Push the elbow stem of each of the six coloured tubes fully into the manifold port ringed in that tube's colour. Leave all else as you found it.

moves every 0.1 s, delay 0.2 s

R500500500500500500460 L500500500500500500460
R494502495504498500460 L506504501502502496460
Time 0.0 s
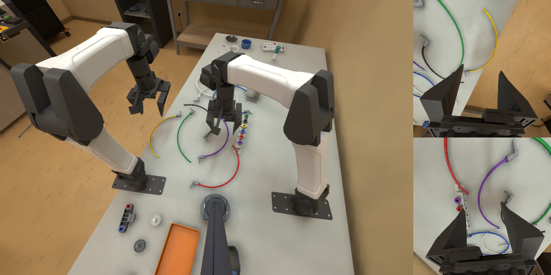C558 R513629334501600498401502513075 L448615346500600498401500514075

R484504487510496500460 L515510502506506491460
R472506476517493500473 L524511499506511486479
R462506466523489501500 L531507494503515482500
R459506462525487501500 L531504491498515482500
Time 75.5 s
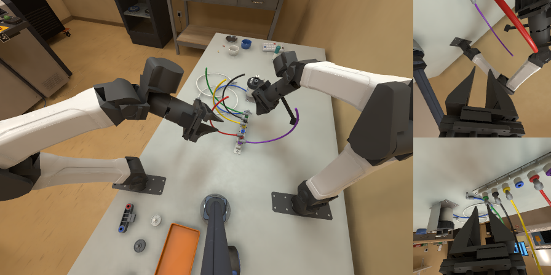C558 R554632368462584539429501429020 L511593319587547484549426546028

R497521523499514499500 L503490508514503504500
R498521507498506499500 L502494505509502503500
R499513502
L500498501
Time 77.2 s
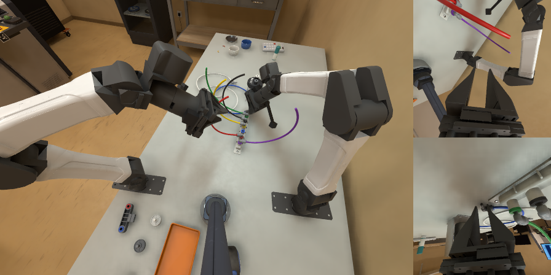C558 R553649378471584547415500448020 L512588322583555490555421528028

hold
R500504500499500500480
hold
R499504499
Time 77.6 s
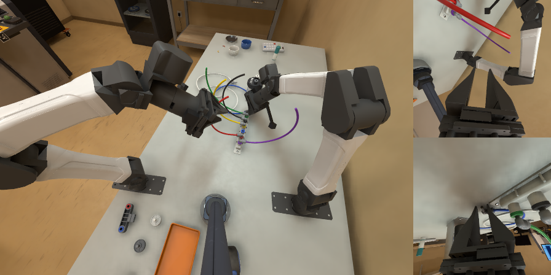C558 R554650378472584546415500448018 L512588322583555490555421528028

hold
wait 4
R497484504500500500500
R494463509501500500500
R493447514501500500500
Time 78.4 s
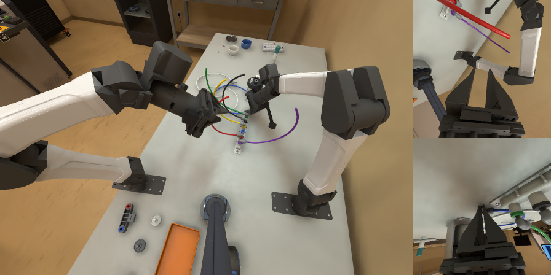C558 R553648378472584546415500448005 L512588322583555490555421528028

R492442515
R493444514
R494454512500500500500
R496475506
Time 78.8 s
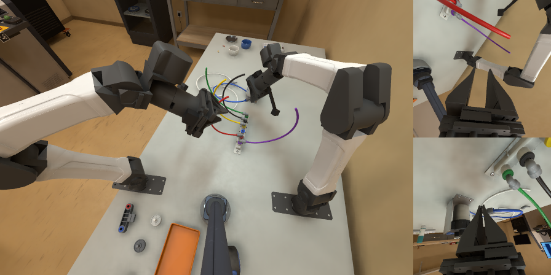C558 R551628384472584547415500448005 L512588322583555490555421528028

R498492502
hold
hold
R497486502502499503500
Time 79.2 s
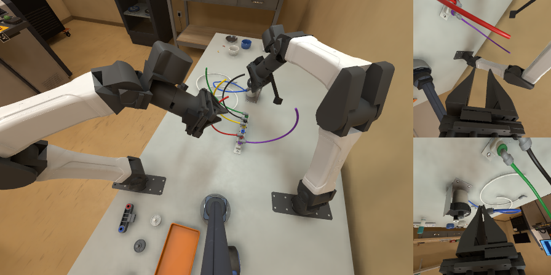C558 R550621385472584546415500448005 L512588322583555490555421528028

R497470502503498507500
R494456500504496512500
R494446498506494514500
R495441495508492516500
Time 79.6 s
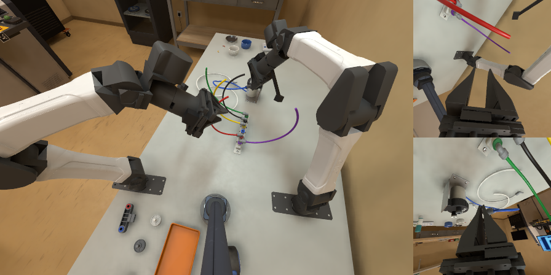C558 R549613385464581547416494446005 L512588322583555490555421528028

R496440492509490517500
R499449488508490515500
R501459486507490512500
R501476489
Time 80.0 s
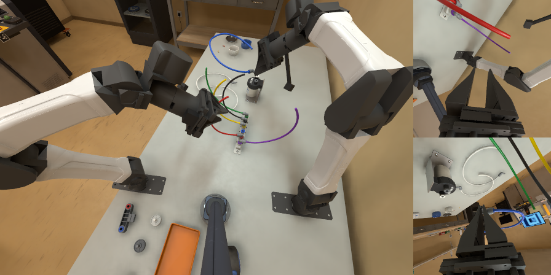C558 R548593383443566548426483435005 L512588322583555490555421528028

R501488495502497503500
hold
hold
hold
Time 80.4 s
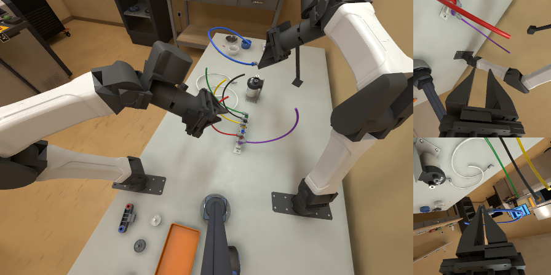C558 R548588381437562547430481431005 L512588322583555490555421528028

hold
hold
hold
hold
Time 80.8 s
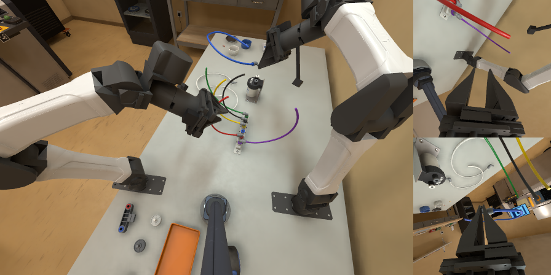C558 R548588381437562547430481431005 L512588322583555490555421528028

hold
hold
hold
hold
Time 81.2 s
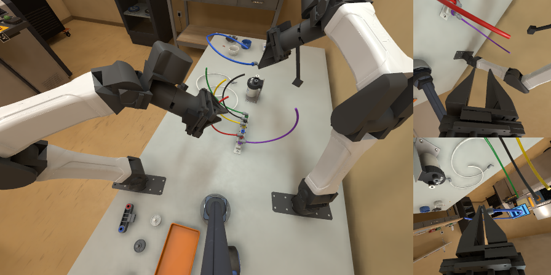C558 R548588381437562547430481431005 L512588322583555490555421528028

hold
hold
hold
hold
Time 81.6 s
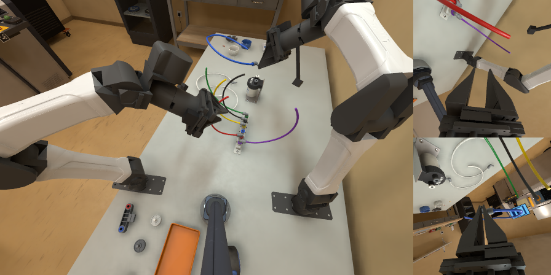C558 R548588381437562547430481431005 L512588322583555490555421528028

hold
hold
hold
R499488495502497501500 L499499500501500500500
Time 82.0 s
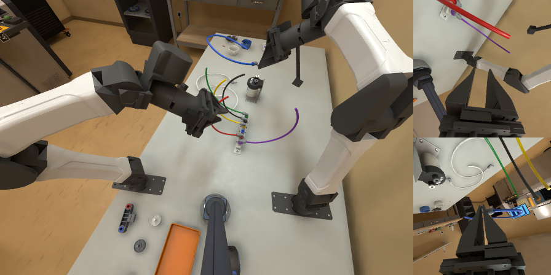C558 R548588381437562547430481431005 L512588322583555490555421528028

R497480488503492503500 L498498499501500499500
R494474472506483506500 L498497498502500499500
R490476456509475508500 L498497498
R484483444511471510500 L499499498503500500500
R478493440511470510500 L499501497503500500500
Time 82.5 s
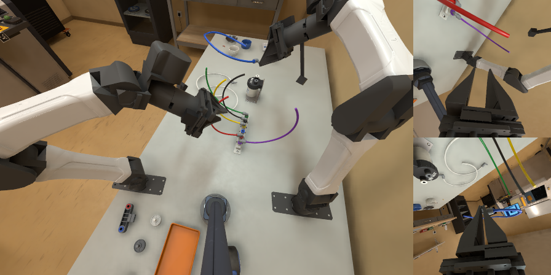C558 R547581374427556539443481420005 L512587321584554491554420526028

R474500442510470512500 L500502496504501500500
R470504445511470513500 L501502498504501500500
R468509446512471512500 L503498502506501502500
R469514446513473508500 L504494506507501503500
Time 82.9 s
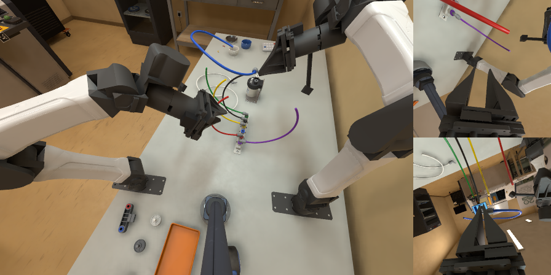C558 R538579352409540512482489402005 L511588320584554493554419523028

R475517452514477502500 L504489511509502504500
R481520460514481497500 L503487514509501505500
R488517470512486496500 L503488512507501505500
R492514478509489496500 L502491510505501504500
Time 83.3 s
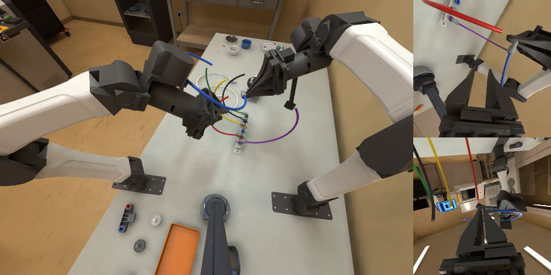C558 R526585333407533487516506402005 L513585323581558497558420514028

R496508488
hold
R500500497501499500500
hold
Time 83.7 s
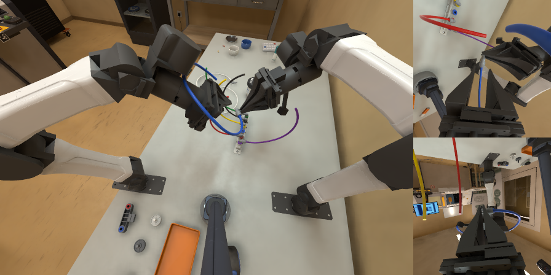C558 R523590326410539479529515405005 L514583326579562499562422509028

hold
R500499499 L499499502
L500500502
L505505502500499500500
L510510502500498500500
L513514503499498500500
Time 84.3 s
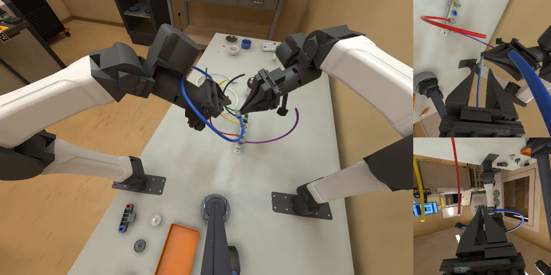C558 R523590326410539479529515405005 L514583326579562499562422509028

L513514502499498500500
L513513502
L512512500
L510510500
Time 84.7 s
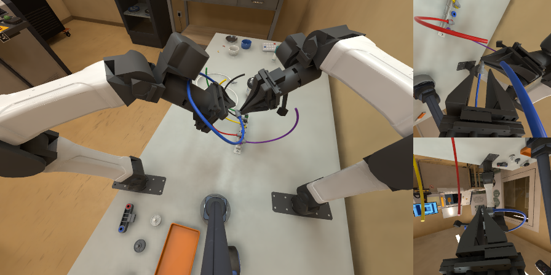C558 R523590326410539479529515406005 L518587327579561501561421511028

L507508500
hold
L502504500
hold
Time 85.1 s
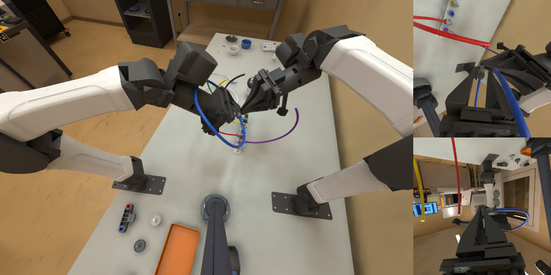C558 R523590326410539479529515406005 L522589327579561501560421511028

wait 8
L501504500499500500472
hold
hold
hold
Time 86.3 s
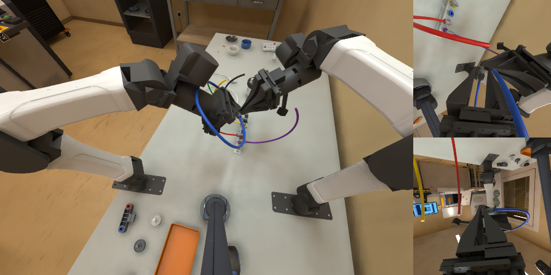C558 R524590326411539479529515405005 L522589327580560501560421512010

hold
hold
R500498499501500500515
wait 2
R499499499
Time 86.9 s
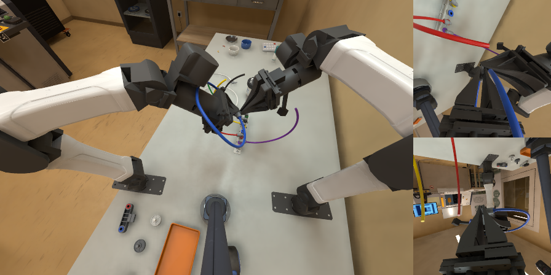C558 R524590326411539479529515405020 L522589327580560501560421511009

R504497502503501500500 L499502498
R515493508506504500500 L497498495498499501500
R520487511512506500500 L493493489493497502500
R514478509521504502500 L489485481483491505500
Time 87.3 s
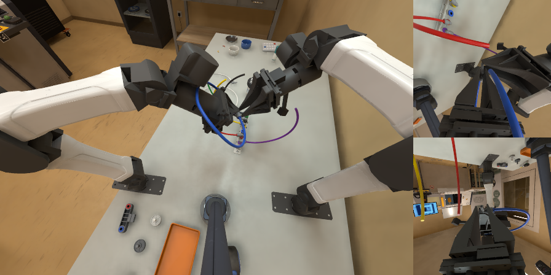C558 R525589326410540481528517405020 L522589327580561500560421512009

R509472500526502502500 L491475485476485505500
R519473490523506500500 L503467508476480501500
R532478482517512497500 L516468532480477499500
R540483477514516496500 L526476548483474498500
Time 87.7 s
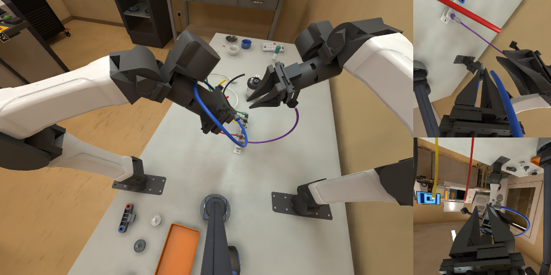C558 R530581328409541497522542412020 L519583322576565496561430538009

R537488476512516496500 L530491549484473501500
R529493477511513497500 L533513537483473506500
R518496481509509498500 L533533521482475512500
R509497486507505499500 L528552512482478517500
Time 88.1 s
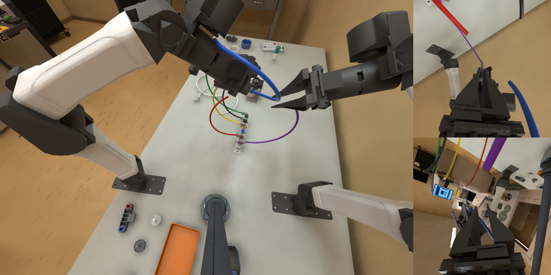C558 R544574320413544523508558419020 L529575339576564508541442571009

R503496491506502500500 L521563506482482521500
R500493496506500501500 L511568504482486522500
R500490499506500501500 L503568506482490521500
R499490502 L497570505483492520500
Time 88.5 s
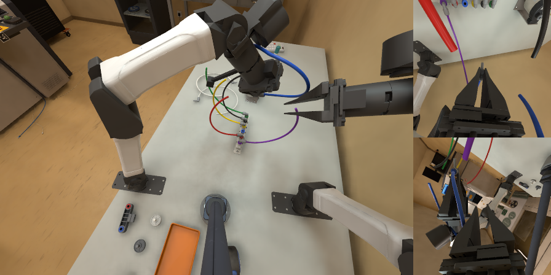C558 R548572314415542532504565424020 L540595343556582510528470591009

R500490504503500500500 L493568506485493518500
R500489504504501500500 L492561505488495514500
R500490503 L493548503491497508500
R500494503502500500500 L495530501
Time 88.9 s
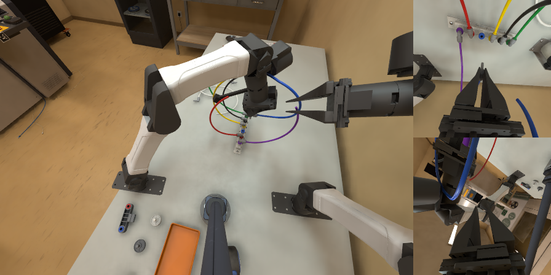C558 R547569315415540533504568427020 L539621346533594496523496597009

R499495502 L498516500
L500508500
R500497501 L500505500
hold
